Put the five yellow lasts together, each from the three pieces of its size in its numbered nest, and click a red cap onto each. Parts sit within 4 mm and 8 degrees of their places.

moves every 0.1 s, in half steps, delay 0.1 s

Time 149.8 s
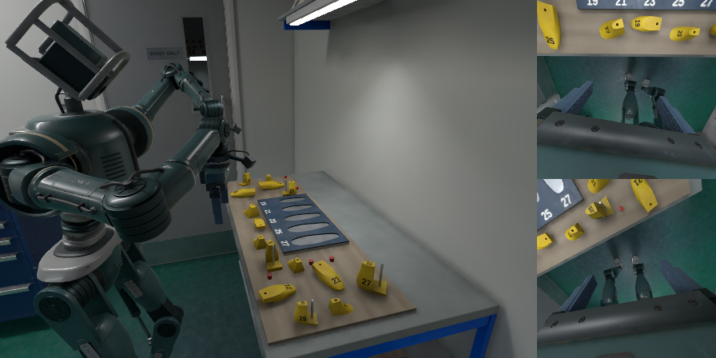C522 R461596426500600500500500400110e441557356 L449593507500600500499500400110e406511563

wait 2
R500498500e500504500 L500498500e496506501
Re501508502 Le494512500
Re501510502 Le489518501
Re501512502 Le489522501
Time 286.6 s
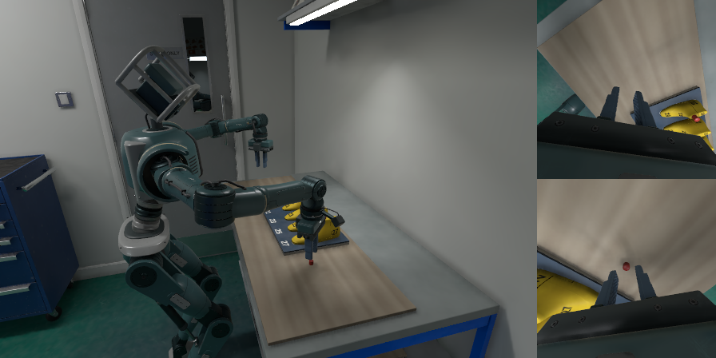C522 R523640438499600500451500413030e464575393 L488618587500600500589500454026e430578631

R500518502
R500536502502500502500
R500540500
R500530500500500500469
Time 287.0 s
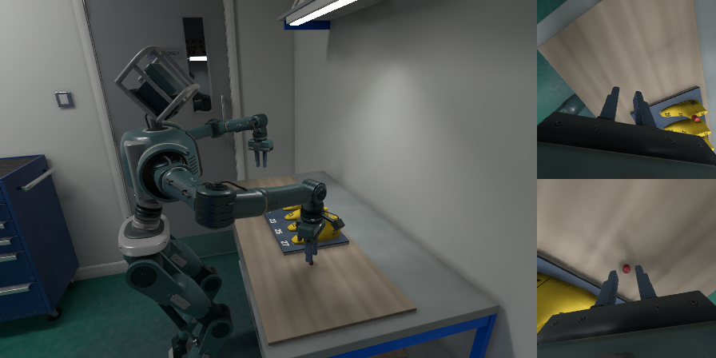C522 R524643438499600500451500413030e465576394 L488618587500600500589500454026e430578631

R500516500
hold
hold
hold
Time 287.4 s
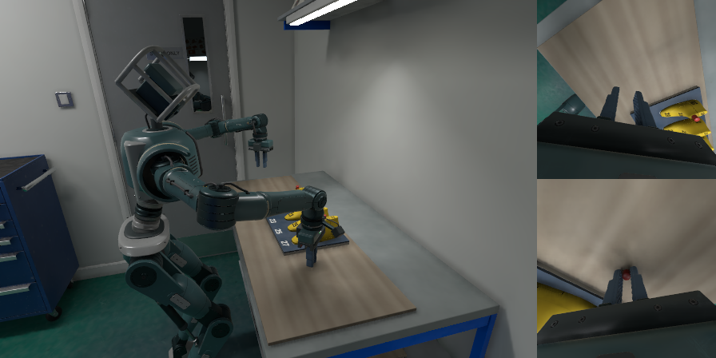C522 R524648438499600501451500413013e465577394 L488618587500600500589500453026e430578631

hold
R500496502
R500472502
R500442506
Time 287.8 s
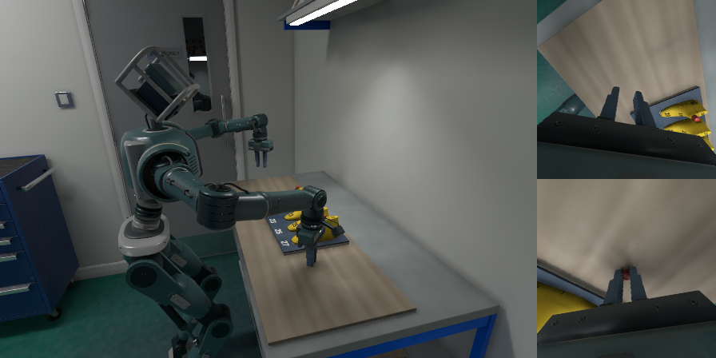C522 R524648438499600501451500413013e465576394 L488618587500600500589500453026e430578631

R502412526
R503400554e522466520
R506420592e547464539
R508452618e563470557
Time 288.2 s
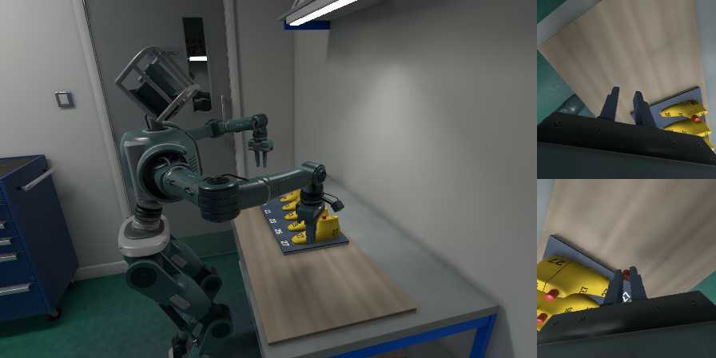C522 R524632444499600501451500413013e467573395 L488618587500600500589500453026e430578631

R508480634e571472573
R508488636e569474583
R508490636e565478591
R508492638e560484597
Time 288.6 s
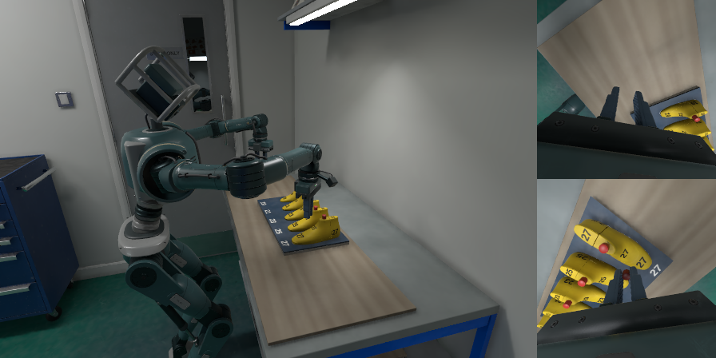C522 R526625474498600500451499413013e481566410 L488618587500600500589500453026e430578631

R508494636e554486605
R506494636e546488611
R508492636
R508492636
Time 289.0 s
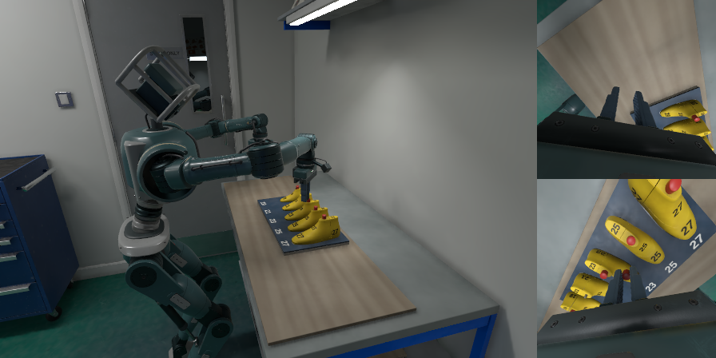C522 R527623499498600500451499413013e493563433 L488618587500600500589500454026e430578631

R508494632
R508500616500500498500
R505516572
R502530528
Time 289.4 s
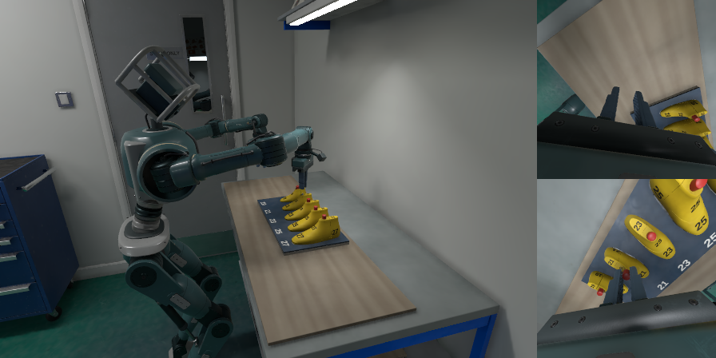C522 R528623528498600499451499413013e497563458 L488618587500600500589500454026e430578631

R502524502
R502510498
hold
hold
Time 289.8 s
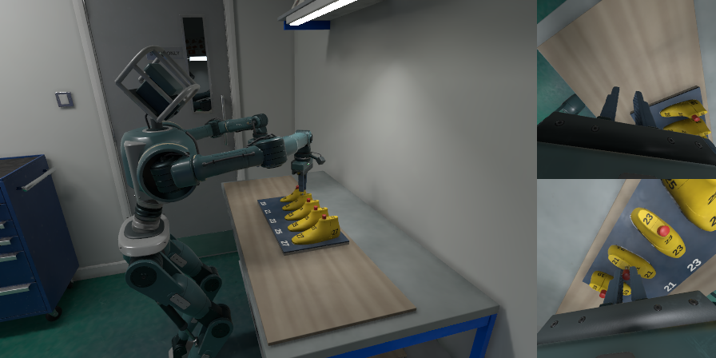C522 R529627530499600500451499413013e497566462 L488618587500600500589500453026e430578631

R502506498
R502510498502500500500
R502514500
R500516500
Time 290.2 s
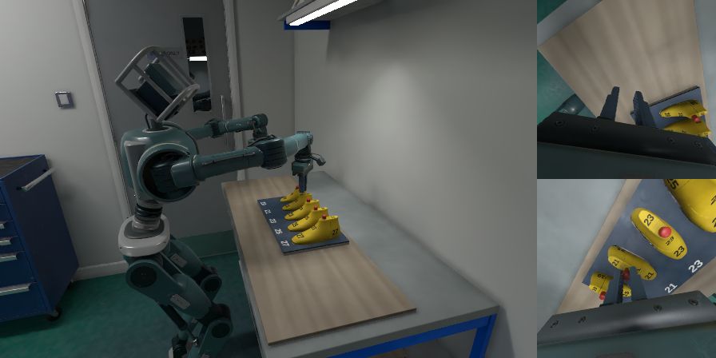C522 R529628530499600501451500413013e497566462 L488618587500600500589500454026e430578631

R500522500
R500528500
R500522500
hold
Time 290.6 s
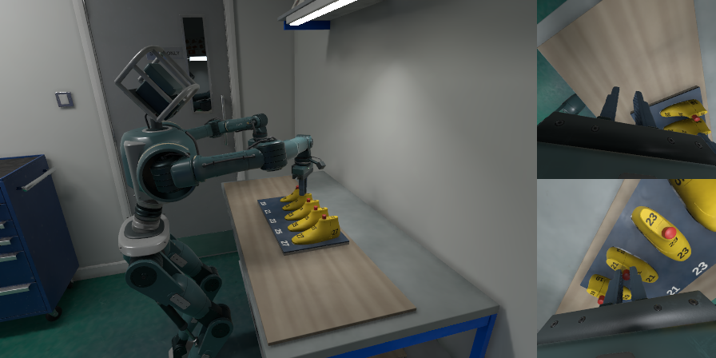C522 R529631530499600501451500413013e498568462 L488618587500600500589500454026e430578631

R500512500
R500504500498500502513
R500502500
hold
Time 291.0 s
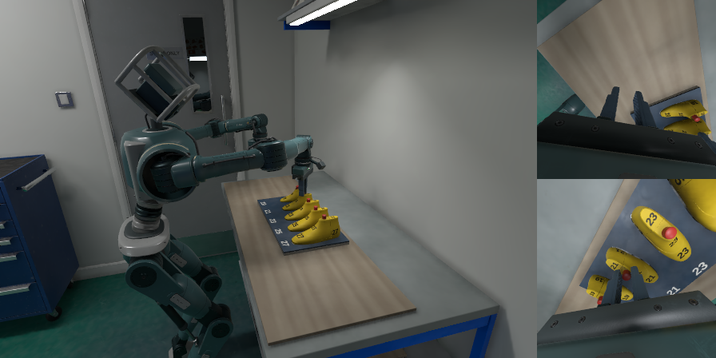C522 R529631530498600500451499413021e498568462 L488618587500600500589500454026e430578631

hold
R500496500
R500476498
R494452492
R472436472e493460460
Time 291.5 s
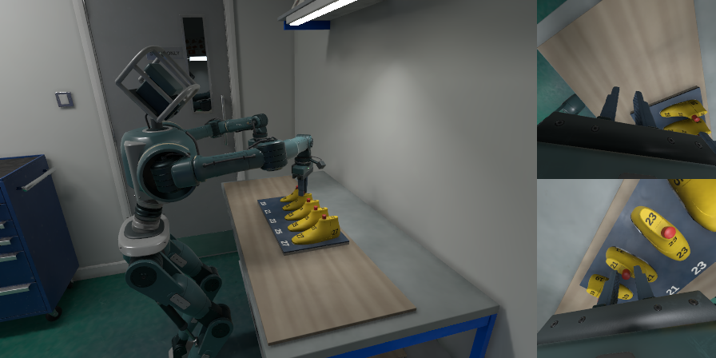C522 R529631530498600500451499413026e497567462 L488618587500600500589500454026e430578631

R445434449e489452428
R429446431500500502500e484460408
R423460425
R437474439
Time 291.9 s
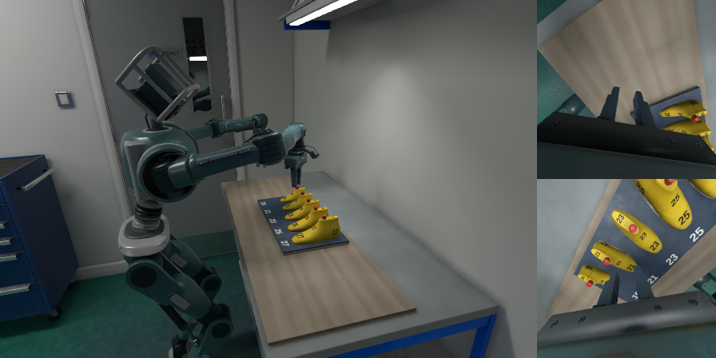C522 R521618522499600500451500413026e495559449 L488618587500600500589500453026e430578631

R455484459
R478492478
R492498492500500502500
hold
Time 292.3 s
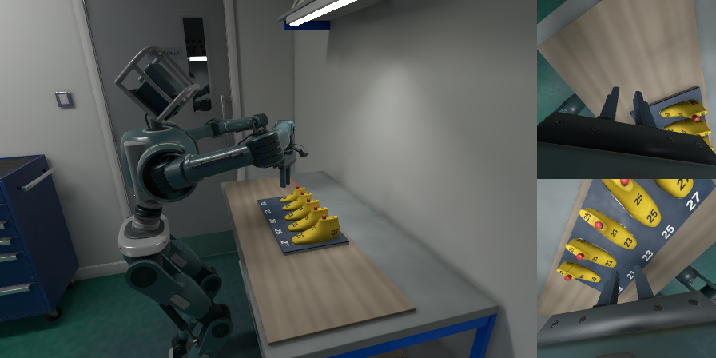C522 R509613511498600500451500413026e492557437 L488618587500600500589500453026e430578631

hold
hold
hold
hold
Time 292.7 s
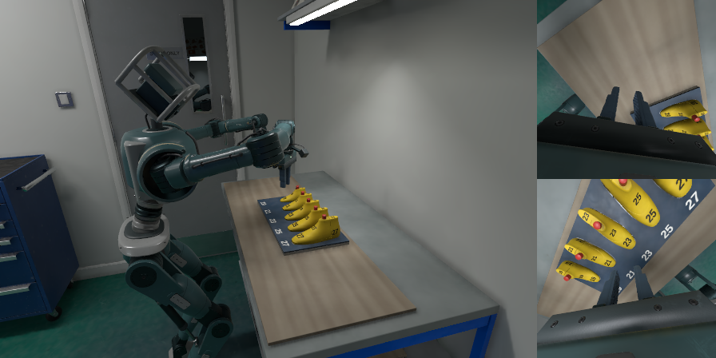C522 R509613511498600501451499413026e492557437 L488618587500600500589500454026e430578631

hold
hold
hold
hold
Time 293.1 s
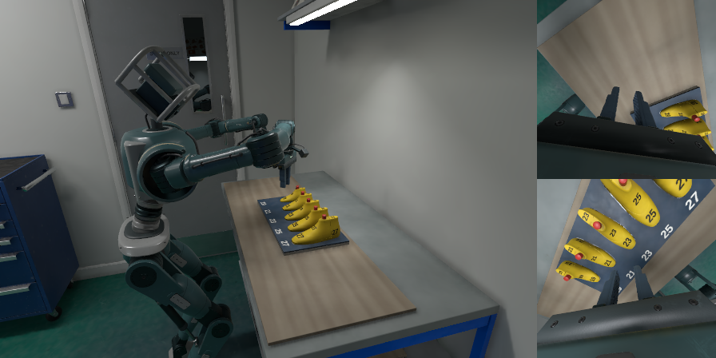C522 R509613511498600500451499413026e492557437 L488618587500600500589500454026e430578631

done
